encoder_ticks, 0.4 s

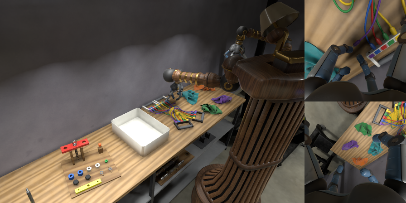R joints 42 103 -69 121 113 -101 56, 518 -107 504, 0 0 -100, 89 46 0, 163, tips 0 -148 155, 80 0 179, 0 35 132, -80 0 179. L joints 45 81 -109 84 82 -71 -20, 739 302 65, -1 1 -100, -48 88 2, 163, tips 0 148 155, 22 -1 179, 0 -34 132, -19 0 179. Torso joints 400. Base. Camera -903 1095 1170, 80 -26 -54, -28 -96 5
2528,3225,1267,3422,3328,901,2680,163,0,-148,155,80,0,179,0,35,132,-80,0,179,2560,2967,812,3001,2979,1237,1825,163,0,148,155,22,-1,179,0,-34,132,-19,0,179,400,0,0,2048

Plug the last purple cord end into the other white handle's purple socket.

2528,3225,1267,3422,3328,901,2681,163,0,-148,155,80,0,179,0,35,132,-80,0,179,2564,2967,816,3005,2980,1241,1808,163,0,148,155,20,0,179,0,-34,133,-20,0,179,400,0,0,2048
